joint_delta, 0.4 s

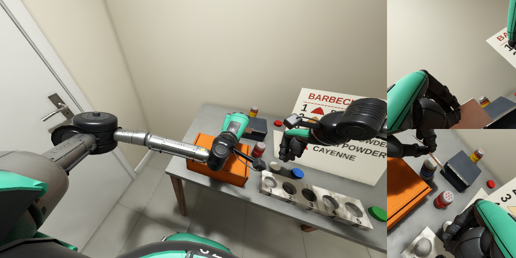R joints 103 71 -104 126 -108 69 -125, 411 -211 163, -23 0 -97, 97 9 -23, 0, tips 14 42 123, 21 51 126, 4 51 125, -13 51 122, -28 53 109. L joints 71 28 -97 114 -24 -71 100, 509 -73 188, 71 -27 -65, -63 15 -76, 0, tips 15 -39 124, 21 -51 125, 4 -50 125, -12 -47 122, -28 -49 110. Torso joints 332. Base. Head 14 41. Camera 101 21 533, 70 18 -69, 24 -97 -1

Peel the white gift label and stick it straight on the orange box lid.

R492447504481493502536500t501502500i500497499m500500500r500500500l500500500 L446613442630316440566500t502490497i499506498m500503499r500500500l500500500 T499 B500500500 E499500
